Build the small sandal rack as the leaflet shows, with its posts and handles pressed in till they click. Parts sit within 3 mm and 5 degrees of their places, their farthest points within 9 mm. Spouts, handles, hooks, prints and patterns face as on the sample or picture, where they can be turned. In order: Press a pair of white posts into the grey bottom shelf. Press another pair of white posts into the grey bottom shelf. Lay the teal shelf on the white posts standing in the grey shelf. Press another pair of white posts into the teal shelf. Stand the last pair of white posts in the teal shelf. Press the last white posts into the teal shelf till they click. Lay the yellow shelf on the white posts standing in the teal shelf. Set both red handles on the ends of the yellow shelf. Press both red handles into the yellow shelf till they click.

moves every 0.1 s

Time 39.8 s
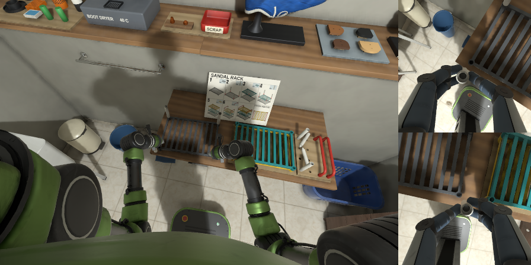C561 R529708334505593537599490510009t500487643i512513645m488513645e559656230 L442708348479592533596512526009t500513643i512487645m488487645e451656239

R498500502 L501500503500500499500
R496501507499500501500t500529484m500468481 L502501509500500498500
R492503514 L502503517500500496500
R489505519499501501500 L503504522500500495500
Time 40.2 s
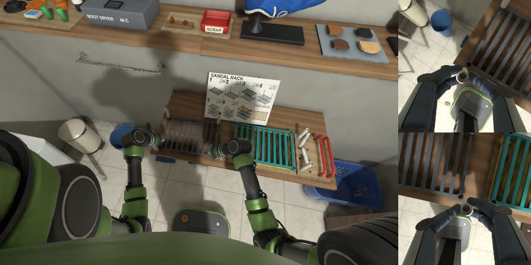C561 R527709337505593537599491510009t500487643i512513645m488513645e558657233 L443709352482593533596509526009t500513643i512487645m488487645e450656243

R490507517499501501500 L502506519
R493508511 L502508513500500497500
R497509505500500501500 L501509505
R499510500 L501510500
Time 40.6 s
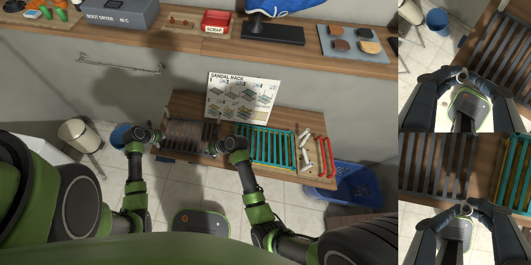C561 R525712341504593536599492509009t500487643i512513645m488513645e557656237 L444712356485593533596506526009t500513643i512487645m488487645e450656247

R500511499 L501510498
R500511499 L501510499
L500507500
R500504499 L500504500
